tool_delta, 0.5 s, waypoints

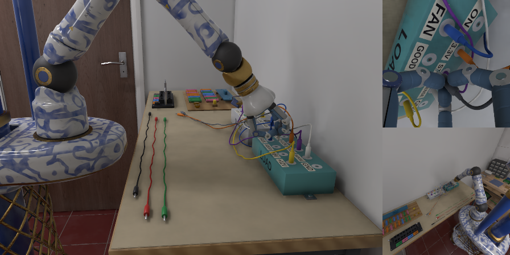R 238 267 777, 60 80 5, 79 -60 7, 8, tips 0 -11 130, 11 4 132, -11 5 132. Base. Camera 1215, 0 31 95, 100 0 0

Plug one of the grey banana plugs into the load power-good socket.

R502497502500500500492t500501499i492498495m509497495 B500500500
